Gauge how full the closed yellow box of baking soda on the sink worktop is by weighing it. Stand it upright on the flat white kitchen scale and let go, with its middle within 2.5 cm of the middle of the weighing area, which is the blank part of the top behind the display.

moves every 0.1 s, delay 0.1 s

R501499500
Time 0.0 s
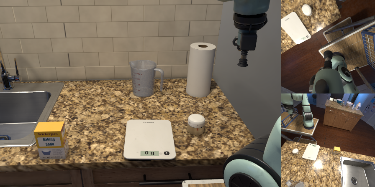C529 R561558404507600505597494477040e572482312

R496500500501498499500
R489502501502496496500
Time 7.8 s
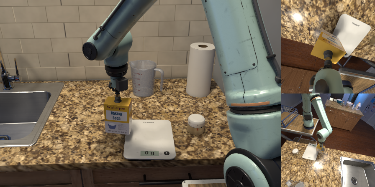C529 R481602436499600500585501553000e528492381

R547499511500511499500
R545502511500511500500
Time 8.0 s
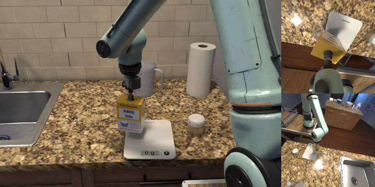C529 R492601438500600500589500546000e532490380

R536511508500509500500
R524519505500506500500
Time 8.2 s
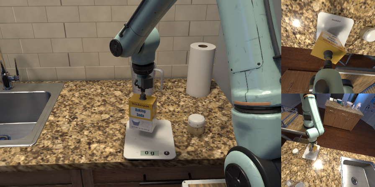C529 R499602440500600500592500540000e535490380

R513518502500503500500
R504512500
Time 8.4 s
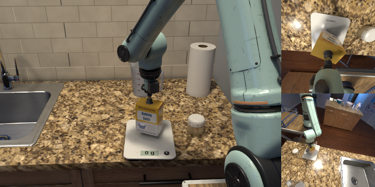C529 R505607442500600500594500535000e536491382

R500508499
R500506499
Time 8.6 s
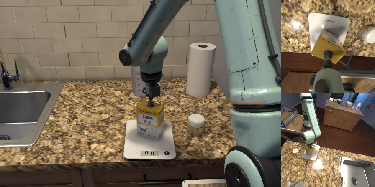C529 R505611442500600500594500535000e535492384

hold
R501501500
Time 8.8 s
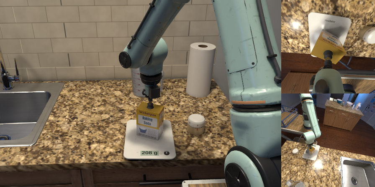C529 R505611442500600500594500535000e535492385

R501500500
hold
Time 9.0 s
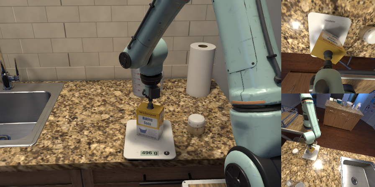C529 R505612442500600500594500535000e534493385

R501501500500500500530
hold
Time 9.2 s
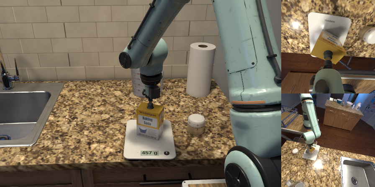C529 R505612442500600500594500535000e534493385

hold
hold
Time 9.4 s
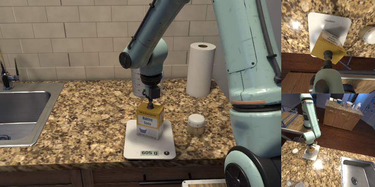C529 R506612442500600500594500535040e535493385

R501498499501500500500
R501495498504500498500
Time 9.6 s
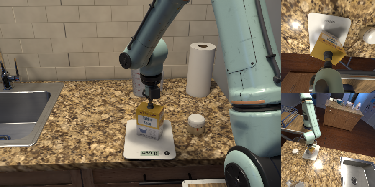C529 R506612442500600500594500535040e534493385

R501490498508500496500
R500481498512500494500
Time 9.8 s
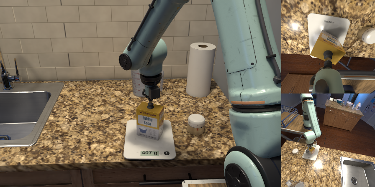C529 R506612442501600502594498534040e534492384

R500474498516500493500
R499471496517500492500
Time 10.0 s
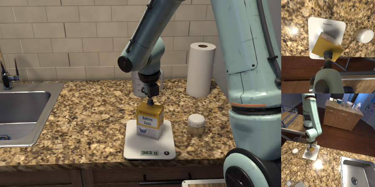C529 R505606442507599514593489534040e531490378

R499471495517500491500
R498472494517500491500
